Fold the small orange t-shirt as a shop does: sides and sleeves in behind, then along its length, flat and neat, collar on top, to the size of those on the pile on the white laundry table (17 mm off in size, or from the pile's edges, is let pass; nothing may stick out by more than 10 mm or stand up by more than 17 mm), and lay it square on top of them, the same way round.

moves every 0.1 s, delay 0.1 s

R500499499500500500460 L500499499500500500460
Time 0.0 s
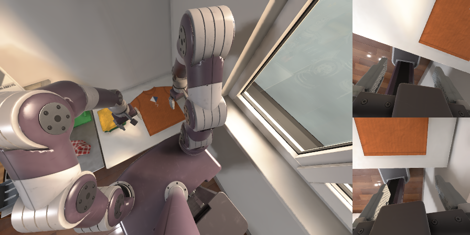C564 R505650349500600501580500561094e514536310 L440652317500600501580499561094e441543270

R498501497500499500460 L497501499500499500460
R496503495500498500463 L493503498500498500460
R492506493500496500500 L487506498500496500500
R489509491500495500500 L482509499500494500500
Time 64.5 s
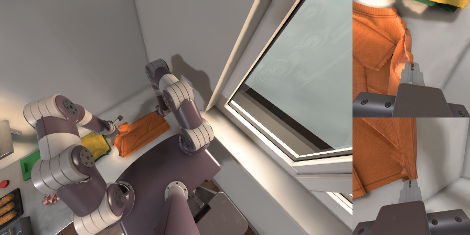C564 R466709370468583545448445565002e481592349 L398697324485593532441465573004e413576290

R508501490505500504500 L513509482508500504500
R508502490505500504500 L513510483509500504500
R507503490505500504500 L512511483509500504500
R506503491505500504500 L511512484509500505500
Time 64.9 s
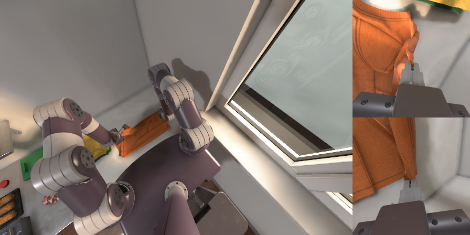C564 R469710365463578550451438561002e482598350 L403701316480588544443453568004e414581291

R506503491505499505500 L511514485509499507500
R506505491506499505500 L510515487508499508500
R505505493506500505500 L510515488508499508500
R504505494506500505500 L508515490508499509500e513547523
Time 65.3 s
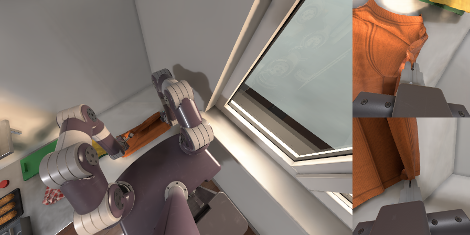C564 R471712362458571556455430556002e485607350 L407707310472579554448440561004e417595294

R504505493505500505500 L506513491508498509500e513552532
R503504495505500505500 L504512493508498509500
R503503496505500505500 L504509494507499510500
R503501496505500504500 L504507495506499509500
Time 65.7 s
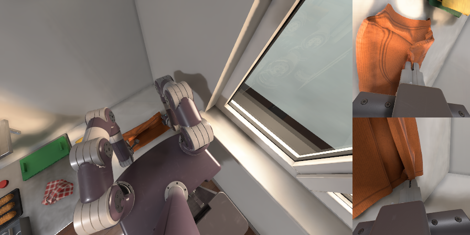C564 R473714359453563561461423550002e487615350 L410713306461568561455427552004e423614303

R503501496505500504500 L503506495505498508500
R501502497504500503500 L501505497504498506500
R501502498503500503500 L500504498504498505500
R500501499502500502500 L500502498503499505500
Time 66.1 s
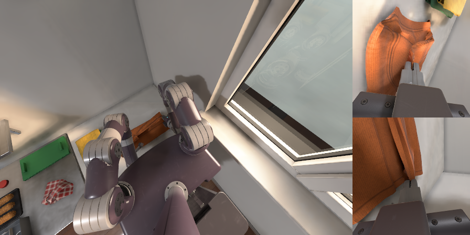C564 R474715358449556565465417544002e489622349 L411716304452558565463419545004e433625303

R501500499502499502500 L501501498502499504500
hold
R500499498 L500500499500500501500
hold
